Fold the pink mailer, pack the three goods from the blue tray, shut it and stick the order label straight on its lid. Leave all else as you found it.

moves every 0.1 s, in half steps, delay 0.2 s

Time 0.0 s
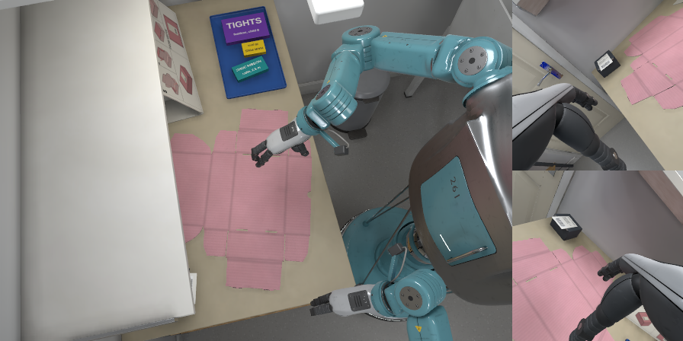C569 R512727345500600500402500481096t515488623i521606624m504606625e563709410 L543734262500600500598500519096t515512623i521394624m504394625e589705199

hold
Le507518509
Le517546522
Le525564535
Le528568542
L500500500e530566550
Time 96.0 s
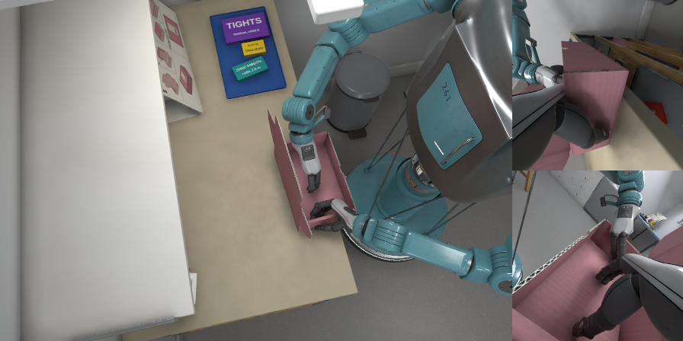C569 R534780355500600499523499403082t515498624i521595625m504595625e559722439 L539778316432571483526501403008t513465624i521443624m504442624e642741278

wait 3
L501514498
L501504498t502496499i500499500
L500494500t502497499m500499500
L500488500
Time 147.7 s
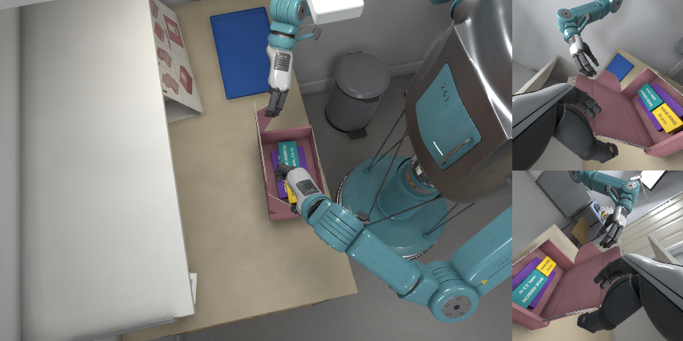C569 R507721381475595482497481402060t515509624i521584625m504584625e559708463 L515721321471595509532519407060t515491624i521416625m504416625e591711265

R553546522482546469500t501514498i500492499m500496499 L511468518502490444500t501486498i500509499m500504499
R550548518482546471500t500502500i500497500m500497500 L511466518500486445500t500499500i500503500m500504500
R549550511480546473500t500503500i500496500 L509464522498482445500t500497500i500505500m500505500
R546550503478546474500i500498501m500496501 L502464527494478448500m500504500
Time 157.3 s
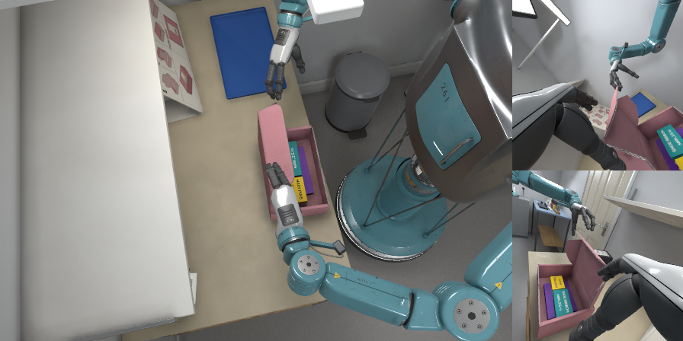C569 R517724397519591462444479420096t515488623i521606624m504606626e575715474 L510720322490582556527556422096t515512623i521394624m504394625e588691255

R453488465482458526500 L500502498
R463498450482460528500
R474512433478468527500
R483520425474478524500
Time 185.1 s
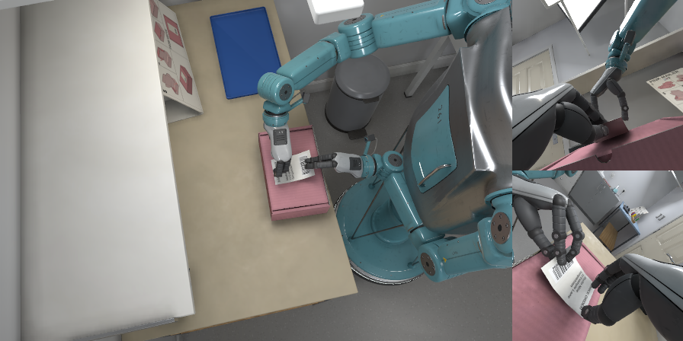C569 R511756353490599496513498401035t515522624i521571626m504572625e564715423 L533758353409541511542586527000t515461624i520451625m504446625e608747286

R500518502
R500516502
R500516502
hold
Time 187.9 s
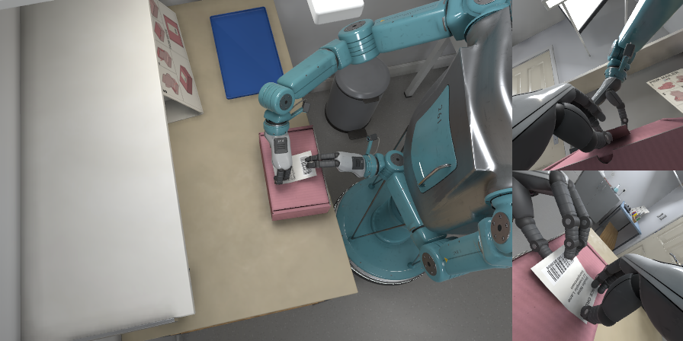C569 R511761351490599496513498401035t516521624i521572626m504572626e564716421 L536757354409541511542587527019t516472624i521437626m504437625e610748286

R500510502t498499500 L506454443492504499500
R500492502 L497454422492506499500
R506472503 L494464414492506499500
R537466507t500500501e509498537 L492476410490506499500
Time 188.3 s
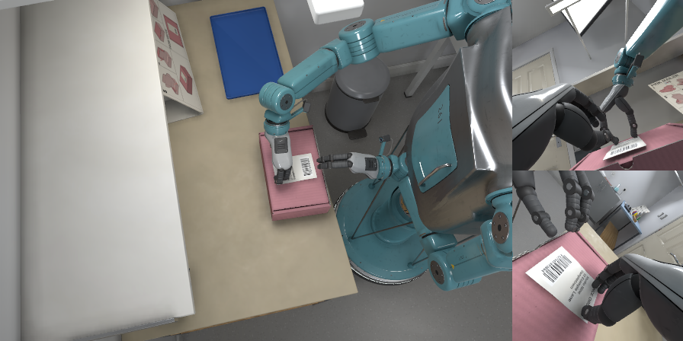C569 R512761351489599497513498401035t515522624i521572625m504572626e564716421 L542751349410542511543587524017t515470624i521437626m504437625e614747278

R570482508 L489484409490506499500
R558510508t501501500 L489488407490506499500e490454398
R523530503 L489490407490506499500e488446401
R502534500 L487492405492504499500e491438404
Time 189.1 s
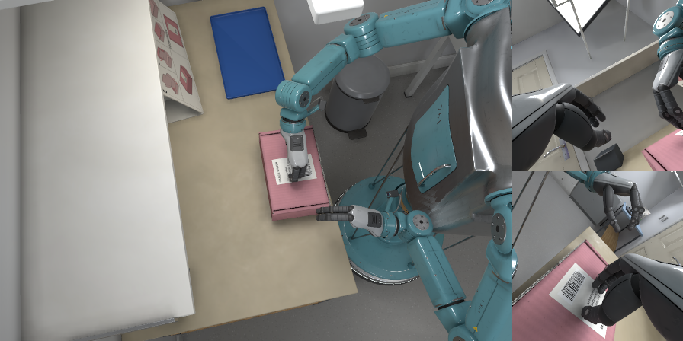C569 R522761352489599496513498401035t514522624i521572625m504572626e569719429 L538743309412546514547588507019t515470624i521436626m504436625e612727235

Lt500518500i500482500m500482500
Lt500519500i500482500m500481500
Lt500519500i500482500m500481500
Rt502500501 Lt501515500i500483499m500481500
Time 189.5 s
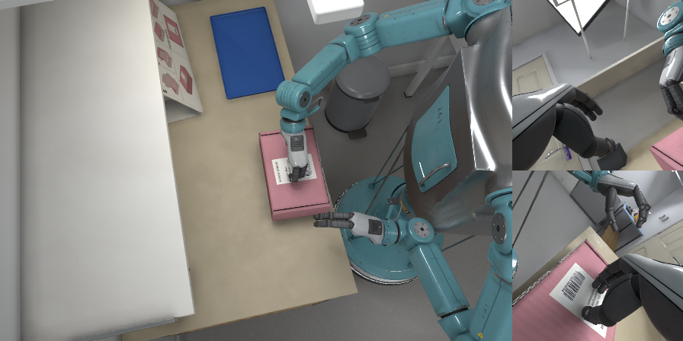C569 R522762352489599497513498401035t514522624i521572625m504572626e569719428 L538743308412545514547588507053t515487624i521419626m504420625e612727235

Lt500514498i500488498m500486500
Li500493498m500492500
hold
hold
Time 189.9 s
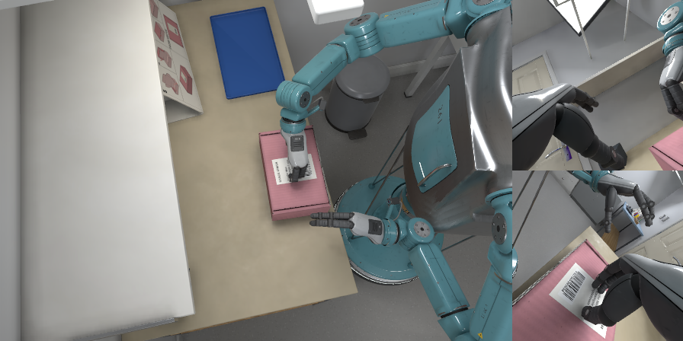C569 R522761352489599497513498401035t515522624i521572625m504572626e569719428 L538743308412545514547588507096t515507624i521396625m504396625e612727235

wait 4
R500508502
R500490502
R506468501
R537464505
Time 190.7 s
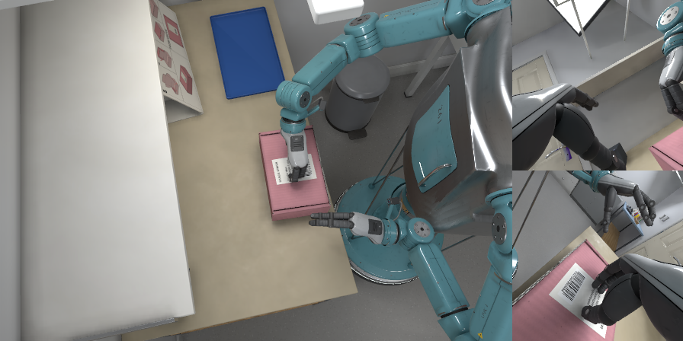C569 R522761353489599497513498401035t515522625i521572625m504572626e569719428 L538743308412545514547588507096t515512623i521398625m504394625e612727235

R568482509t499500500
R556512508
R521530503
R500534500
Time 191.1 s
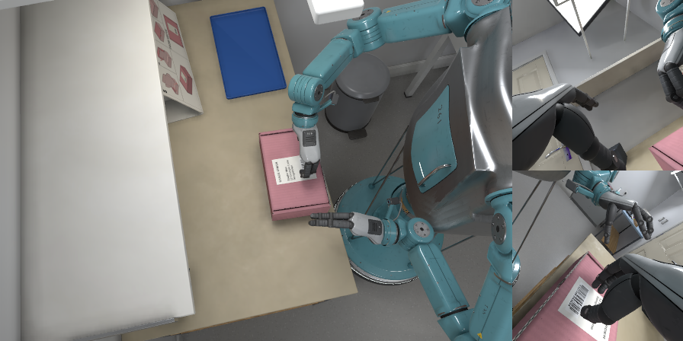C569 R531757354489599496513498401035t516522625i521572625m504572626e573721434 L538743309412545514547588507096t515512623i521398625m504394625e612727235

R498528498
R502516500
hold
hold
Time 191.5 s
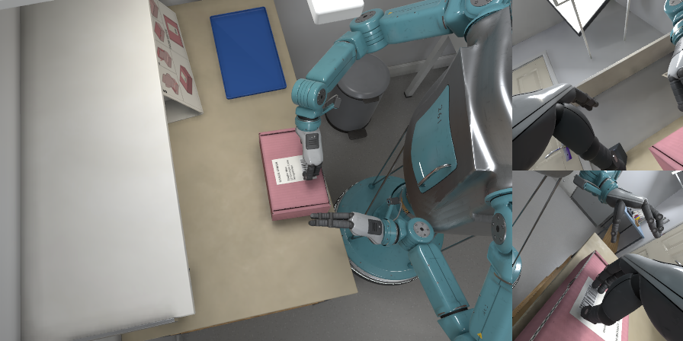C569 R531762354489599496513498401035t515521625i521572625m504572626e574722434 L538743308412545514547588507096t515512623i521398625m504394625e612727235

hold
Rt501501500
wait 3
R500480500t501501500
R497452506498502498500t502498500i501503501m500503500
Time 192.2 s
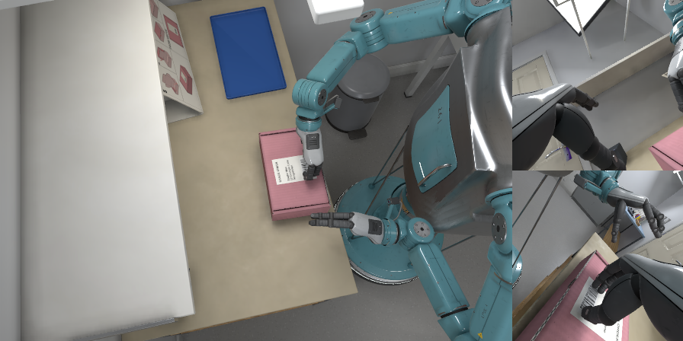C569 R532762354489599497513498401035t514522625i521572625m504572626e574722434 L538743308412545514547588507096t515512623i521398625m504394625e612727235

R483432535497510496500t501491500i501509501m500508500
R469436567495518495500t500486500i500514501m500513500
R460454588495522493500t499482500i500517500m500517500
R460472601495524493500t499481500i500518500m500518500
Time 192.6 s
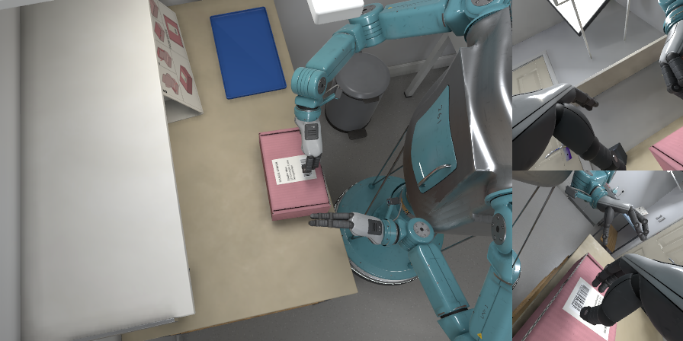C569 R530752358491600496508497400044t516518625i521577626m504577626e573719436 L537743308412545514547588507096t515512623i521398625m504394625e612727235

R460484605495524493500t500482499i500518499m500518499
R462490606495524493500t500484498m500516499
R462492606495524493500i500509498
R465494600497522494500
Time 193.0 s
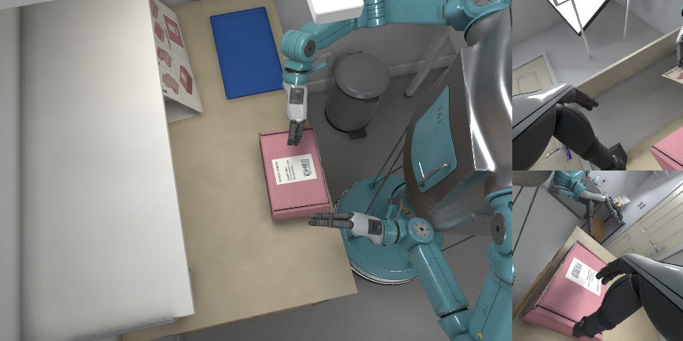C569 R521746379495600493491493401088t515496624i521600626m504598625e577715448 L537743308412545514547588507096t515512623i521398625m504394625e612727235

R479496564497514496500m500502500
hold
hold
R500500498502500500500
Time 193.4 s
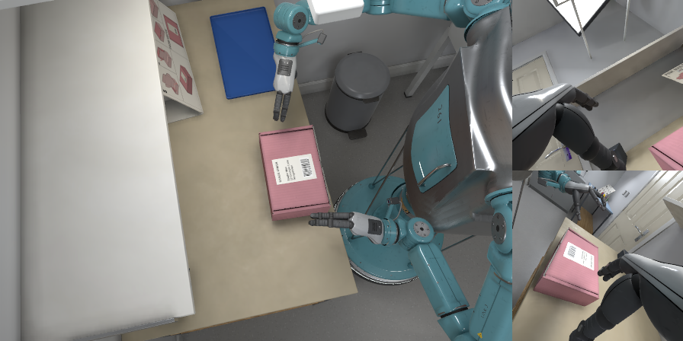C569 R516745396498600491478491403096t515488623i521606624m504606625e581711455 L537743309412545514547588507096t515512623i521398625m504394625e612727235

R500500500
hold
hold
hold
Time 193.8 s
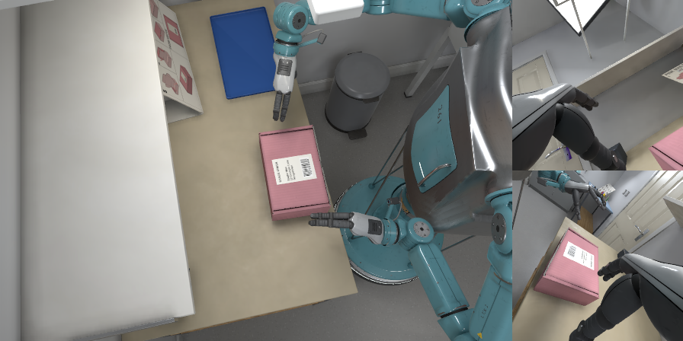C569 R516745396498600491478491403096t515488623i521606624m504606625e581711455 L537743308412545514547588507096t515512623i521398625m504394625e612727235

hold
hold
hold
hold
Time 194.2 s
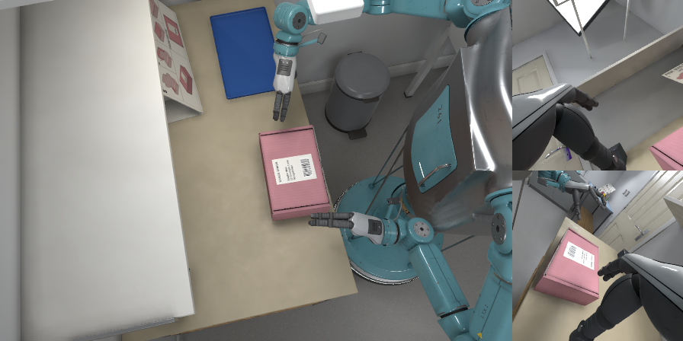C569 R516745396498600492478491403096t515488623i521606624m504606625e581711455 L537743308412545514547588507096t515512623i521398625m504394625e612727235

hold
hold
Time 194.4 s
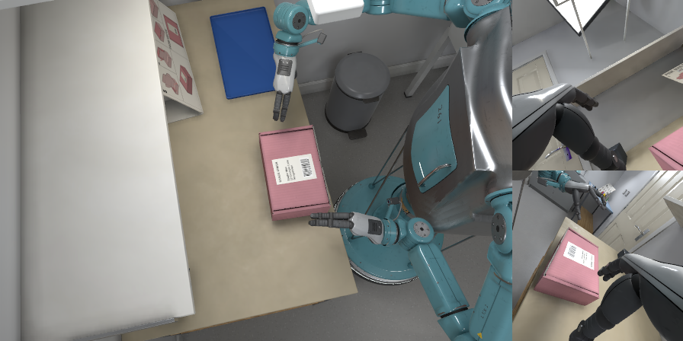C569 R516745396498600492478491403096t515488623i521606624m504606625e581711455 L537743308412545514547588507096t515512623i521398625m504394625e612727235

hold
hold
hold
hold
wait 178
done
